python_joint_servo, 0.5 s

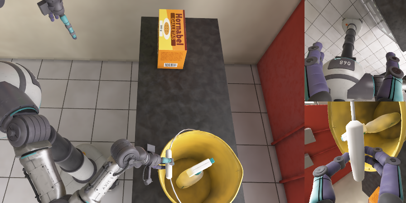R joints 126 117 69 120 -134 -75 -131, 258 -506 341, 52 -52 -67, -47 48 -74, 16, tips 0 -11 94, 8 16 95, -8 16 95. L joints 148 -11 68 46 153 109 -34, 273 -45 565, 0 0 -100, 0 -100 0, 83, tips 0 50 96, 8 -49 97, -8 -49 97. Torso joints 670. Camera 100 -574 1077, 33 31 -89, 72 -70 2
right.servo_j([2.192, 2.041, 1.206, 2.100, -2.336, -1.317, -2.282])
right.gripper.move(0.016)
right.move_thumb(0.000, -0.011, 0.094)
right.move_index(0.008, 0.016, 0.095)
right.move_middle(-0.008, 0.016, 0.095)
left.servo_j([2.584, -0.188, 1.185, 0.803, 2.667, 1.906, -0.589])
left.gripper.move(0.083)
left.move_thumb(0.000, 0.050, 0.096)
left.move_index(0.008, -0.049, 0.097)
left.move_middle(-0.008, -0.049, 0.097)
torso.move(0.670)

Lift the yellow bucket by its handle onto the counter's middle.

right.servo_j([2.219, 1.878, 1.244, 1.873, -2.250, -1.299, -2.364])
right.gripper.move(0.000)
right.move_thumb(0.000, 0.005, 0.086)
right.move_index(0.008, 0.002, 0.091)
right.move_middle(-0.008, 0.002, 0.091)
left.servo_j([2.584, -0.186, 1.185, 0.807, 2.668, 1.905, -0.588])
